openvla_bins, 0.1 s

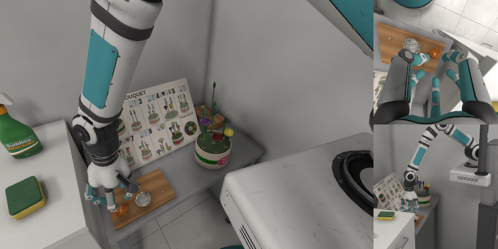R -207 202 534, -7 81 58, -100 -9 0, 53, tips 0 -34 146, 33 -10 147, 20 28 147, -20 28 147, -33 -11 147. Camera 628, 2 -78 -62

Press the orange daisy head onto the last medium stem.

128 134 133 128 128 128 85 128 128 128 128 128 128 128 128 128 128 128 128 128 128 128
